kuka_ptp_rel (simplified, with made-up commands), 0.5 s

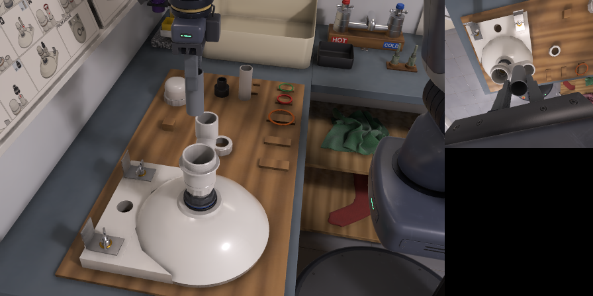R joints -13 31 64 0 85 6, 541 107 1091, 0 -1 -100, 11 -99 1, 31. Torso joints 490. Base. Camera 364 744 1494, 14 -75 -65, -98 -21 2

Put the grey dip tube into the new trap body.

PTP_REL {A1 -3.37, A2 2.97, A3 0.17, A4 0.01, A5 -3.14, A6 3.37}
GRIP(27.8)
